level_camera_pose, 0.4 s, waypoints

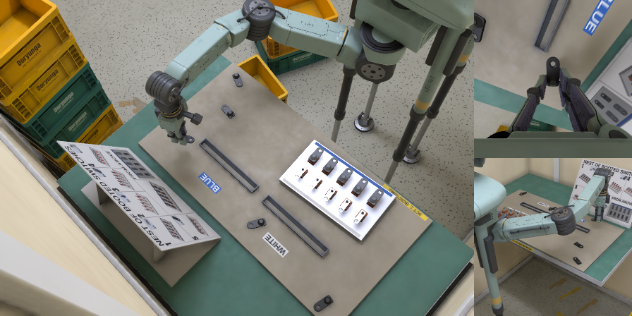R -270 1286 709, -1 100 0, -32 0 -95, 22. Base. Camera 1376, -7 90 44, 100 8 0
R433822427499600500468500405022 B500500500

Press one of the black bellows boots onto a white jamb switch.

R457821418500600500430500429012
